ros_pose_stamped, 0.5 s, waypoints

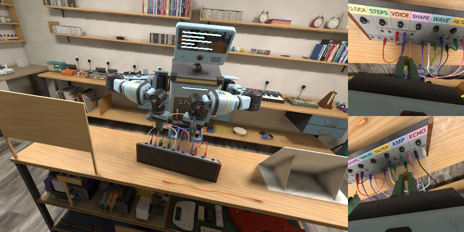R 384 -201 211, -15 5 -99, -35 -94 1, 11. L 407 -11 213, -16 6 -98, -35 -94 0, 11. Base. Camera 1168 -131 719, -88 1 -47, -4 100 8
right_pose: {position: {x: 0.3843, y: -0.2012, z: 0.2109}, orientation: {x: -0.981, y: 0.178, z: 0.080, w: 0.011}}
right_gripper: {position: 0.0110}
left_pose: {position: {x: 0.4072, y: -0.0115, z: 0.2130}, orientation: {x: -0.980, y: 0.177, z: 0.086, w: 0.013}}
left_gripper: {position: 0.0110}
base: {forward: 0.0000, left: 0.0000, turn_left: 0.000}

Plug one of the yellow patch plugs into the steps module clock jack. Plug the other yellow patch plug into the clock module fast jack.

right_gripper: {position: 0.0000}
left_pose: {position: {x: 0.4078, y: -0.0108, z: 0.2130}, orientation: {x: -0.980, y: 0.177, z: 0.086, w: 0.013}}
left_gripper: {position: 0.0000}
base: {forward: -0.0044, left: 0.0621, turn_left: 0.069}
